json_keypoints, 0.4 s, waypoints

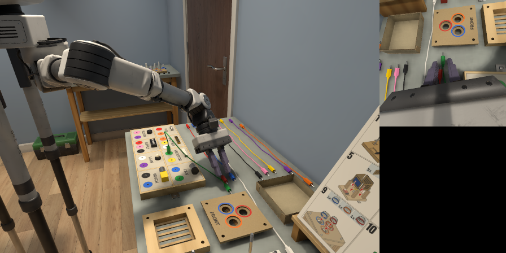R 709 -323 854, 12 -65 -75, -98 -20 1, 23. Base. Camera 455 -869 1285, 25 87 -43, 96 -28 -3
{"arm": {"points": [693.6, -244.5, 943.8, 729.7, -318.8, 854.0, 687.5, -327.3, 854.5]}, "base": [0.0, 0.0, 0.000]}

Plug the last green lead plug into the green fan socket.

{"arm": {"points": [719.9, -236.9, 911.4, 736.2, -332.9, 838.1, 693.1, -331.0, 838.7]}}
